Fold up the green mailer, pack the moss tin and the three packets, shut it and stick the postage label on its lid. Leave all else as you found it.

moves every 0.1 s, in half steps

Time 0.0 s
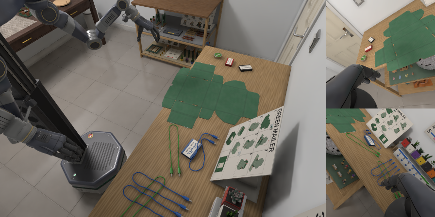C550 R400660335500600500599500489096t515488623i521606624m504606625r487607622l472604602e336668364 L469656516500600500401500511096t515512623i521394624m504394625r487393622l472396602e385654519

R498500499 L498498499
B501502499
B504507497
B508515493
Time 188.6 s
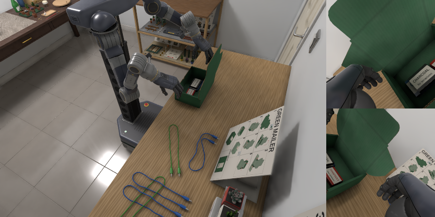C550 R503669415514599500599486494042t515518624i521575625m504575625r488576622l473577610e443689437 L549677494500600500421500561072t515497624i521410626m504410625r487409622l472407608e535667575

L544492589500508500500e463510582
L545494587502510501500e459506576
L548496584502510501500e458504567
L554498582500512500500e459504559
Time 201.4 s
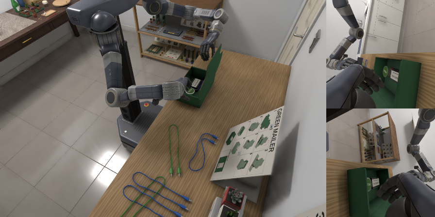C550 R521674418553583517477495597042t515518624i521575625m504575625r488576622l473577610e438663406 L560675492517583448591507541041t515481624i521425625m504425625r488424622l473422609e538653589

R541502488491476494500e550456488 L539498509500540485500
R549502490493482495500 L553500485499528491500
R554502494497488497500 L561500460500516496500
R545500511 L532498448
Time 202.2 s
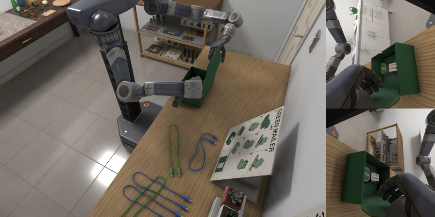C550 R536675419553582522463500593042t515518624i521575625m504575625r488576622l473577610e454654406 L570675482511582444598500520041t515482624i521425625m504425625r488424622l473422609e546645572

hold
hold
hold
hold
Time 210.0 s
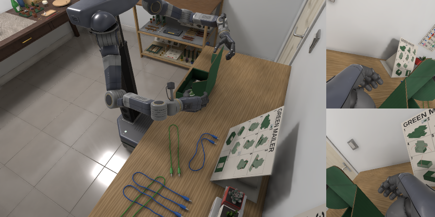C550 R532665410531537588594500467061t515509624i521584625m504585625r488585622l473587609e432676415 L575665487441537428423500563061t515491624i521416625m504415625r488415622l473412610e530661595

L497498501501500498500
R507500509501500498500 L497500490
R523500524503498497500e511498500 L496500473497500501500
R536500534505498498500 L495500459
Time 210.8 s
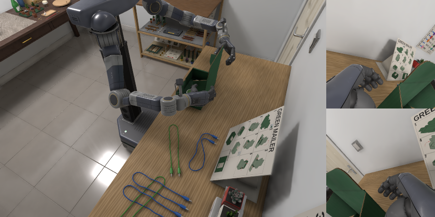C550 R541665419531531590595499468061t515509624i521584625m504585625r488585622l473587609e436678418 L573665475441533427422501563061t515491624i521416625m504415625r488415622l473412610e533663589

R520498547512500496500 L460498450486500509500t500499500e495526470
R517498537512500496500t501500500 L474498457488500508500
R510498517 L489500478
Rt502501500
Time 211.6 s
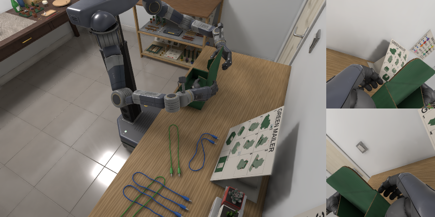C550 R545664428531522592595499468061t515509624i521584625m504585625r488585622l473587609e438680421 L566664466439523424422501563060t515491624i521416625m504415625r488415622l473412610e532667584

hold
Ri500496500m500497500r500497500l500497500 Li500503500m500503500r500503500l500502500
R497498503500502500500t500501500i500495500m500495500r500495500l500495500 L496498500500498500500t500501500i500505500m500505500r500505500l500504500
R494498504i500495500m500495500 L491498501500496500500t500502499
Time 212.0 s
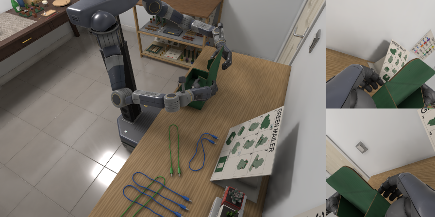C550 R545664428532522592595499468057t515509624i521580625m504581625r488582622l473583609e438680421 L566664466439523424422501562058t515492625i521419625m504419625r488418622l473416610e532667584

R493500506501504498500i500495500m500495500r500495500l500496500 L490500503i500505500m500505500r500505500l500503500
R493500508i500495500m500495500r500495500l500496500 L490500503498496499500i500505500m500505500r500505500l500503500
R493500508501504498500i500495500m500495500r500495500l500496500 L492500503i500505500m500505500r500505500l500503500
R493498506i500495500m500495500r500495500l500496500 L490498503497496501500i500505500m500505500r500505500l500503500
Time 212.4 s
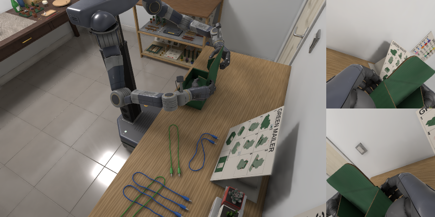C550 R544664429535521591594498465051t515509624i521575625m504575625r488576622l473578609e436682423 L565664466441522422420501560053t514493624i521425625m504424625r488424622l473419610e530668586

R495498507500504500500i500495500m500495500r500495500l500496500 L491498501i500505500m500505500r500506500l499503500
R495498507500506500500i500495500m500495500r500495500l500496500 L492498499500496500500i500505500m500504500r500506500l499503500
R499498508501506498500i500495500m500495500r500495500l499496500 L493498497500494500500i500505500m500504500r500506500l500503500
R503498510501506498500i500501500m500495500r500495500l499496500 L494498493498492499500i500505500m500504501r500506500l500504500
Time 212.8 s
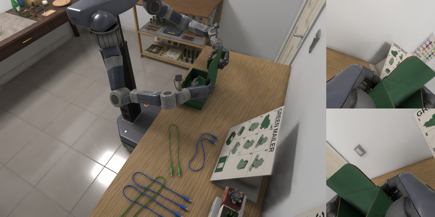C550 R544664430538521590592498461045t514509624i521569625m504569625r488570622l473573609e434684425 L564664466444521420418501557048t514494624i521431626m504430625r488431622l472423610e529668587

R504498510500506500500t501500500m500495500r500494500l500495500 L495498491498494499500i500506500m500504501r500506500l500504500
R505498509500506500500m500495500r500494500l500495500 L495498491500494500500i500501500m500505500r500506500l500504500
R507496509500506500500t501511499i500494499m500499499r500497500l500495500 L496498490500494500500i500499500m500506500r500506500l500504500
R507498509500506500500t501511500 L496496490500494500500m500506500r500501500l500504500
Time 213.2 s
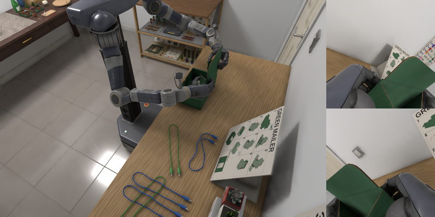C550 R546664432542521588590498457040t514513624i521569625m504566625r488564622l472567609e434685427 L564664463448521417416502553044t514494624i521432626m504436626r488438622l473428610e529668587

R505498509500506500500t501511500m500500499r500498500l500497500 L496496490500494500500m500506500l500504500
R506498507500506500500t501507500i500496500m500498500r500497500l500496500 L496498490500494500500t501495501i500502500m500501500r500502499l500506500
R506496507500508500500t501506499i500496500m500497500r500496500l500496500 L496498490500492500500t502487500i500505499m500501499r500502499l500509500
R506498507t501506499i500496500m500497500r500498499l500496500 L497498490
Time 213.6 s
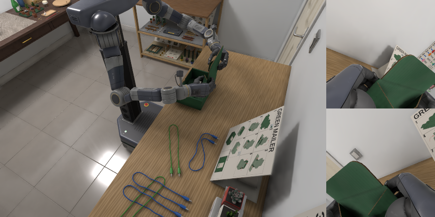C550 R548664433546521586588498453028t515521624i521564625m504564624r488562622l472563609e434686428 L563664461452521415413502549036t514487624i521435625m504438626r488439621l472436610e530667587

R504498506501504498500t501507499i500495499m500496500r500497499l500497500 L498498495500496500500t501489500i500505499m500504499l500507500
R500498504t501507499i499494499m500496500l500497500 Li500505500m500506499l500505500
Rt501508499i499494499m500496500l500497500 Lt501494500i500505500m500507499l500504500
Rt501509499i500494499m500496499l500497500 Lt501492499i500506499m501507498l500504500
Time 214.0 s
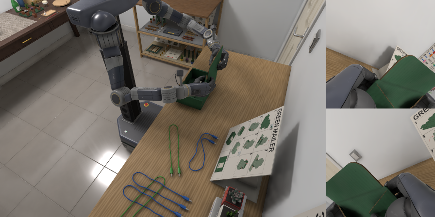C550 R548663433547520586588498452019t515526623i521559624m504560625r488560621l472559609e434686429 L563664460453521414413502548025t515481625i521441625m504442625r488439621l472442610e531666587

Rt501510499i500493499m500495499l500497500 Lt501489499i500506499m501507499l500505500
Rt500510498i500493498m500495499r500499500l500497500 Lt501489498i500506499m501507499
Rt500510498i500492498m500494499l500497500 Lt500489498i500506499m500507498l500504499
Rt500510498i500492498m500494499l500496500 Lt500490498i500506499m500508498l500504499
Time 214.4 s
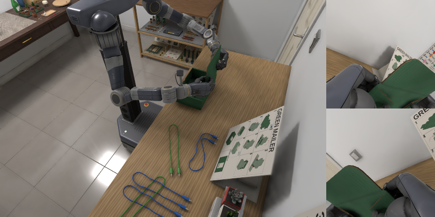C550 R548663433547520586588498452007t515533623i521554624m504555624r488559621l472555609e434686429 L563664460453521414413502548010t515472623i521447624m504448625r488439621l472448609e531666587

Rt500510497i499492498m500494498r500499500 Lt500490498i500506498m500508497r500501500l500504500
Rt501513496i499491497m501493498l500496500 Lt500490498i499507498m500508497
Rt501511497i499493498m501495499l501499499 Lt500488497i499507498m500508497
R495500502t500504499i500498499m500499499l501500500 Lt501486496i499507498m501509497r500501500
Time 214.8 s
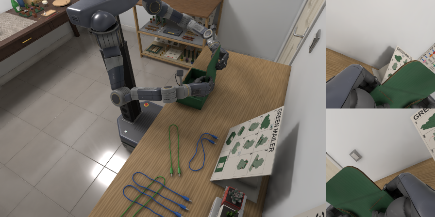C550 R548663433547520586588498452006t515532623i521553624m504553625r488558621l472553609e434686429 L563664460453521414412502548005t515471624i520451624m503451625r488440621l472450610e531666587

R491500505501500503500t500499500i501501500m499502500r500501500l500502500 L497500501t501484496i500508498m501509497l501502499
R489500506501498503500t500498500i501503500m499503500r500503500l499503500 Lt501482495i500509497m501510496r500501500
R488500508t500497500i500504500m500504500r500505500l499504500 L497502501t501479494i499510497r500501500
R490498509501498503500t500496500i500504500m500504500r500505500l500502500 Lt502477493r500502500
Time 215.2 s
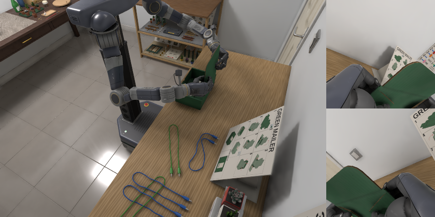C550 R546664434547520586588499452015t515529623i521558625m503558625r488561621l472558610e433687429 L563664461453521414413502548004t515472624i520453624m502453626r488441621l473452609e530666587

R490498509t500488500i500514500m500515500r500510500l500517499 Lt502475492i499509496
R484500502t500481501i500518500m501522500r500515500l501525498 L498504499t502474491i500510495m503509495r500502499l499500500
R476500495t501480500i499522499m501520499r500514500l501523498 L498504499
R468498477t501485500i499511501m501508500l501510499 Lt501473490i498512494m503510494r500503499
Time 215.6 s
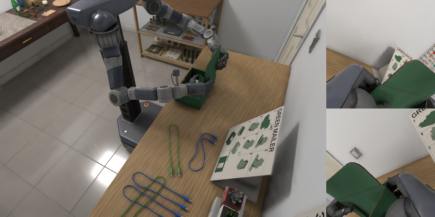C550 R543664434546521586588500453055t515509624i521578624m504580625r488577621l473582608e431688431 L564664461453521414412502548004t516471624i523452625m505452626r488443620l472451609e530667587

R461496458t501491499i500503501l500500501e482496491
R451496439t500497500i500497501m500498501e480492481 Lt501472489i497514493m501511493l501500500
R449494428498498499500t500505500 Lt502471489m503512493l501501500
R468478425488498504500t499510501i500499500 Lt502470489i499515493r501501500
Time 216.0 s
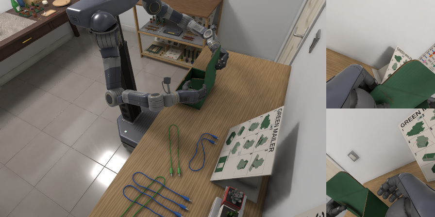C550 R533663420546522586588500453057t515506624i521578626m504578626r488578621l473581609e427687428 L563664461453521414412502548004t515471624i518452624m504452626r488445620l472451609e531667587

R493460431477500510500t500511501 Lt502469488i501516493
R520448450466502514500
R540440471458502518500t500504500 Lt501468487i498517491m501513492r500501500
R551438481456502519500
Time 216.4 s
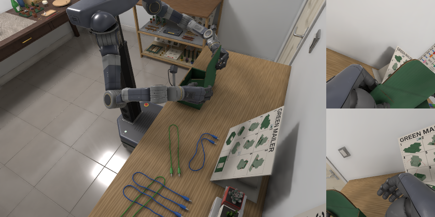C550 R538652409542549576588497453048t515515625i521578626m504578626r488578621l473581610e432673412 L564664461453521414412502548004t515470624i520452625m504452626r488446620l472451609e530667587

R552440484457502517500e548400435
R549446491457502517500e547400448
R543452504458502520500 Lr500501500
R537462521458502520500
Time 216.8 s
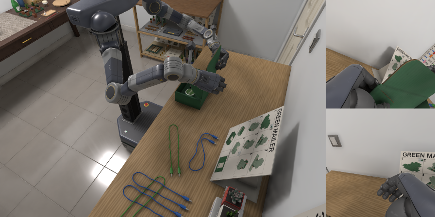C550 R549642407533576555589495454047t515516624i521578626m504578626r488578621l473581610e442651400 L564664460453521414412502548004t515471624i520452625m503452626r488446620l472452609e530667587

R533472535458504520500
R529480546458504520500
R526484553457502522500
R527486556459502522500e560420511
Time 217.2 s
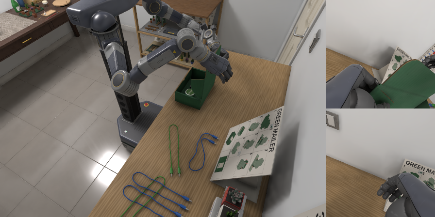C550 R555639416520594527588494454047t515516624i521578626m504578626r488578621l473581610e453635399 L564664460453521414412502548004t515471624i520452625m503452626r488447620l472451609e530667587

R528488559460502520500
R529490563460502519500
R529490572465504518500 Lt500468487m502514492r500501500
R525492577478502513500
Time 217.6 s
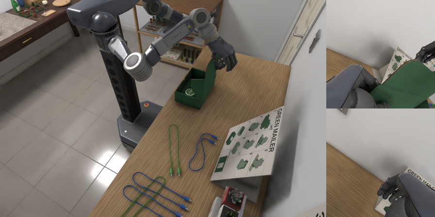C550 R561637430507600500588494453047t515516624i521578626m504578626r488578621l473581610e468620406 L564664461453521414412502548004t515470624i520452625m504452626r488447620l472451609e531667587

R521496577490500504500e552472542
R518500574e540480535
R515500571e539488537 Lr500501500l499500500
R509500547
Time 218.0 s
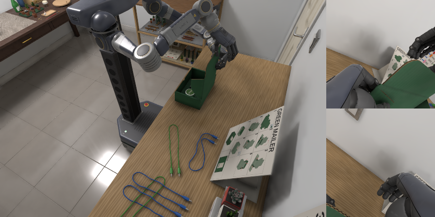C550 R565637445506600497588494454047t515516624i521578626m504578626r488578621l473581610e478615415 L563664461453521414413502548004t515471624i521452625m505452626r488448620l472451610e530667587

hold
hold
Lr500501499l501501499
hold
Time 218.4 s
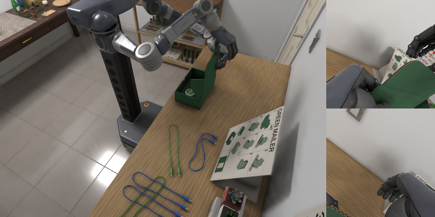C550 R566637446506600498588494454047t515516624i521578626m504578626r488578621l473581610e479615416 L563664461453521414413502548004t515471624i521452625m505452626r488449619l472451609e531667587

hold
hold
R496500499
hold
R498500499
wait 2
R480504512503502508500
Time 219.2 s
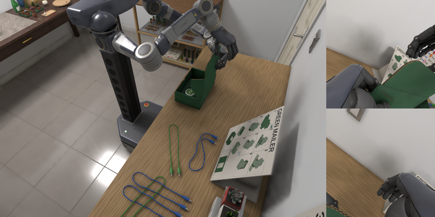C550 R565637446505600498588495453047t515516624i521578626m504578626r488578621l473581610e479615416 L563664461453521414413502548004t515471624i521452625m505452626r488449619l472451609e531667587

R463508522507504514500 Lt499469487m500514491
R460516525510502519500
R463526522514500525500
R468536520515500527500t501495501
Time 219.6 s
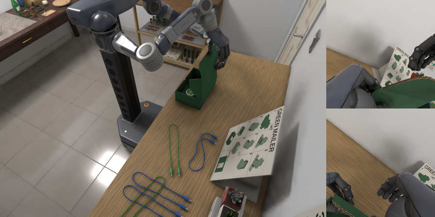C550 R557641451489599507587513452042t515521624i521578626m504578626r488578621l473581610e480616417 L563664461452521415413502549004t513473624i520455623m505453625r488449619l472450610e530667587

R473544515515500527500t501493501 Lt501466487i499513494m501512493
R478550511515500527500t501491501
R486556507515500527500t501490501e509524510
R494558504513500527500e513520516
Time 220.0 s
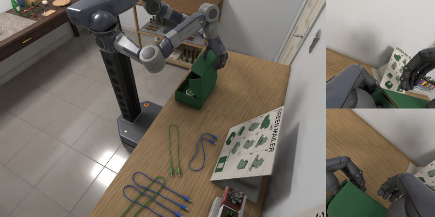C550 R553651454469593518582536455046t515517624i521578626m504578626r488578621l473581610e483621419 L563664461452521415413502549004t513473624i520455624m502453626r488449619l472450610e530667587

R498556499512500524500t500492501e515520517
R498536499507500514500t500494500
Rt500498500 Lt503465486
R496504499
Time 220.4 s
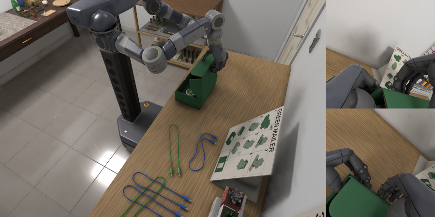C550 R552657454461589522578545457053t515510625i521578626m504578626r488578621l473581610e484623421 L563664461452521414413502549004t513473624i520455624m502453626r488449619l472450609e530667587

Rt500502500
Rt500503500 Lt501473492i500510495m503510494l500501500
Rt500507499i500496499m500498499r500494500l500494500 L497502501t500491498i500503498m501503498
Rt500508499m500497499 L494502504502500501500t500501500i500499500m500499500r500499500l500499500
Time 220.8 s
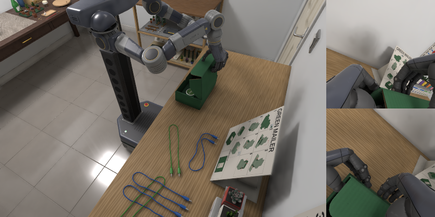C550 R552657454461589522578545457051t515511624i521576625m504577625r488576621l473577610e484623421 L563664461453521414413502549006t513473624i518454624m502452626r488449620l471449610e530667587

L491504505t500502500i502498501m500498500r500498500l500498500
Ri500498500 L490502504502502501500t500503499i500497500m500497499r500496500l499496500
L487502506t500504500i501497500m500496500r500496500l500497500
L487502506501502503500t501508500i501482500m500479501r500490501l500481499
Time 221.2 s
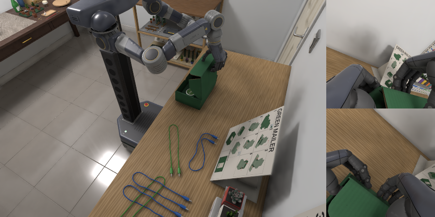C550 R552657454461589522578545457049t515511624i521574625m504576625r488573621l473575610e484624421 L561664462452521415413501550016t513478624i520448625m502446626r488444620l472444610e530667588

Ri500499500 L488500504t502515500i501473499m500476498r499486501l501472498e502496505
L488500504500502500500t503515500i501475499m501480498r500487501l502476497e502494505
L490498504500502500500t503511499i501487500m502490498r500488501l501491499e501496503
Rt500505500 L490498504i501498501m502498500l500501500e497500501
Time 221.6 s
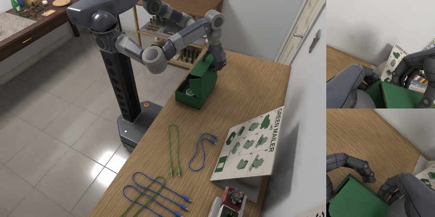C550 R552657454461589522578545457048t515512624i521574625m504576625r488573621l473575610e484623421 L559664463450521416414500551056t516494624i521423624m503423625r488428621l473419608e530666590

Rt500503500i500500501m500501500 L492498510502502501500t501501499i500502501r500495500
Rt500502500i500501500 L494498519t500498500r500498500l499502501
Rt500501500 L502498538t500496500m500501500
R498502499499500497500t500500501 L512500552t500495500l500501500
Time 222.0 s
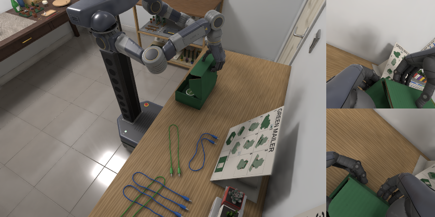C550 R552657454461589522578545457050t515511624i521575625m504576625r488573621l473575610e484623421 L560664469450521416414500551053t516493623i521425625m504424625r487423622l472422609e527667593

R490504503494504489500t500502500 L522496565t500495501
R483508506487506480500t500507500i500502500m500501500r500506500l500506500 L529494574t499492501r500501500l500499500e474506528
R474514511484506474500t501510500m500501501 L533492580507502492500t499493501m500500501l500499500e487488533
R471520514485504473500t501510500 L534488576515506484500t499494500m500499500r500499500e501472530
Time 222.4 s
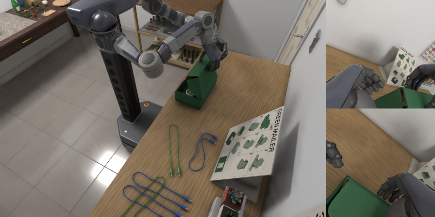C550 R549659456475596515582529451050t514512624i521577625m504577625r488578621l473580610e481626417 L566663486450526417415501552045t515485624i521425625m504424625r487424622l472421609e521668600

R473522513485500473500t501509500 L526486558522510478500t500491499i500505499m500503499r500501500e517454526
R476524512485500473500t501508500 L518488542528510473500t501481496i500510498m500506498r500503500l500501500
R473526513484500474500 L512490530532510470500t500496500i500501500m500501500r500501500
R473528513483500474500 L509488527532510470500t500505501i500495501m500498501
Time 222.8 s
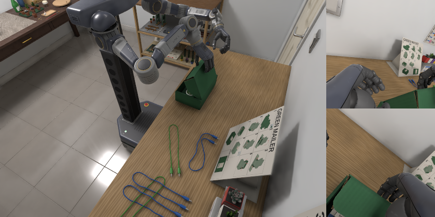C550 R544664459494600504586507449045t515518624i521577625m504578626r488578621l473581610e476630412 L571662495452553430420506559029t515473623i521430624m504427624r487425622l472422609e525656606

R476526512483500472500 L507488526532512470500
R476526512485500473500t501504500e487512490 L506490524528510473500r500499500e522440511
R478528511484500474500e491508494 L504496512517506483500
R478528511484500474500e494514498
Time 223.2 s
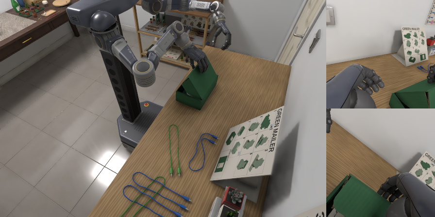C550 R540669462513599492585484450046t515517625i521578625m504578626r488579621l473581610e473632410 L572661500458571443425509565041t515481624i521425625m504425625r487424622l472422609e529645608

R478528511485500473500t501503499e499516504 L498500499
R478528511485500473500m499500499e502512505
R478530511484500474500
R479532509484500474500t501502500m499499499
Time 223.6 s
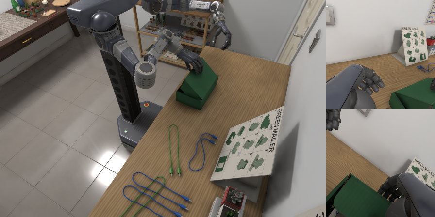C550 R536675464532593481580463453047t515517624i521578625m504579625r488579621l473581610e474635411 L572661500458570442425509565041t515481624i521425625m504425625r487424622l472422609e529645608

R482532508485500473500i500499501
R484532509485500473500m500498500
R486534507483500474500
R489532506484500474500e519518527
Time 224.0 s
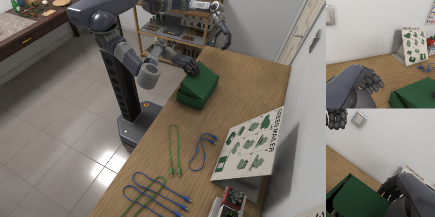C550 R534681465549582471570443458048t516516624i521579626m503579625r488579621l473581610e476641415 L572661500458570442425509565041t515481624i521425625m504425625r487424622l472422609e529645608

R492520503491500484500t500502500m501498500
Ri500497499
hold
R498500499
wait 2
Rt500503500 L496498499
hold
